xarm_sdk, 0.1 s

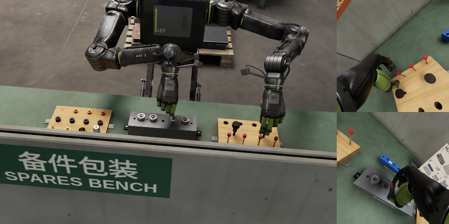R 501 35 902, -1 -1 -100, 100 4 -1, 3, tips 18 33 106, 18 59 108, 6 43 67, -9 40 60, -20 38 55. L 570 364 939, 0 0 -100, -100 -1 0, 37, tips 15 -21 124, 24 -73 125, 6 -72 125, -10 -40 66, -21 -39 59. Base. Camera 1545 74 1869, -73 -3 -68, -8 100 4
right.set_servo_cartesian([501.1, 35.1, 902.4, -179.4, 0.7, 92.2])
right.set_gripper_position(29)
right.move_thumb(18.1, 33.0, 106.0)
right.move_index(18.4, 59.4, 107.6)
right.move_middle(6.3, 43.3, 67.3)
right.move_ring(-9.4, 39.9, 60.0)
right.move_little(-19.8, 37.5, 54.8)
left.set_servo_cartesian([570.0, 364.3, 938.6, 180.0, 0.2, -89.4])
left.set_gripper_position(324)
left.move_thumb(14.7, -20.8, 124.1)
left.move_index(23.6, -72.7, 125.1)
left.move_middle(6.4, -72.1, 125.3)
left.move_ring(-9.7, -40.1, 66.2)
left.move_little(-21.4, -39.2, 59.3)
base.move(0.0, 0.0, 0.0)

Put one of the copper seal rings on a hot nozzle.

right.set_servo_cartesian([504.8, 75.6, 896.2, -179.6, 0.4, 90.7])
right.set_gripper_position(0)
right.move_thumb(18.2, 35.9, 104.4)
right.move_index(19.2, 54.6, 105.3)
right.move_ring(-9.5, 40.1, 59.6)
right.move_little(-19.2, 37.4, 54.9)
left.set_servo_cartesian([570.0, 364.4, 938.7, 180.0, 0.2, -89.5])
left.set_gripper_position(322)
left.move_thumb(14.6, -21.0, 124.1)
left.move_index(23.4, -72.7, 125.1)
left.move_middle(6.4, -72.0, 125.3)
left.move_ring(-9.7, -40.1, 66.3)
left.move_little(-21.2, -39.2, 59.4)
base.move(-0.2, -0.3, 0.0)
